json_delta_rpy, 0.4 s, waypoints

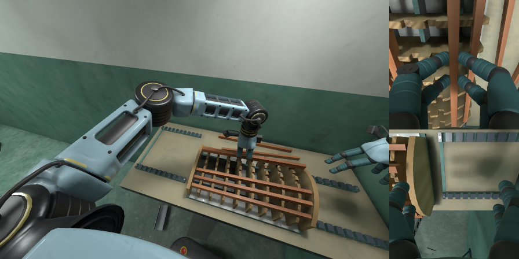R 532 -361 227, 0 0 -100, 14 -99 0, 112, tips 19 -66 131, 19 66 131, -19 66 131, -19 -66 131. L 512 -27 143, -1 -11 -99, 99 12 -2, 5, tips 19 10 130, 19 -11 131, -19 -11 131, -19 11 131. Base. Camera 129 31 620, 65 29 -70, 41 -91 0

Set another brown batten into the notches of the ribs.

{"right": {"position": {"x": 0.0, "y": 0.2, "z": 0.0}, "thumb": {"thumb_x": 0.0, "thumb_y": -0.2, "thumb_z": 0.0}, "index": {"index_x": 0.0, "index_y": 0.3, "index_z": -0.1}, "middle": {"middle_x": 0.0, "middle_y": -0.3, "middle_z": -0.1}, "ring": {"ring_x": 0.0, "ring_y": 0.4, "ring_z": -0.7}}, "left": {"position": {"x": -1.7, "y": 2.5, "z": -14.6}, "rotation": {"roll": 0.9, "pitch": -11.2, "yaw": 1.2}, "grip": 0.00, "thumb": {"thumb_x": -1.0, "thumb_y": -20.0, "thumb_z": -11.0}, "index": {"index_x": 0.0, "index_y": 34.3, "index_z": -23.6}, "middle": {"middle_x": 0.0, "middle_y": 33.0, "middle_z": -22.1}, "ring": {"ring_x": 0.0, "ring_y": -31.9, "ring_z": -20.9}}, "base": {"forward": -0.2, "left": 0.0, "turn_left": 0.0}}
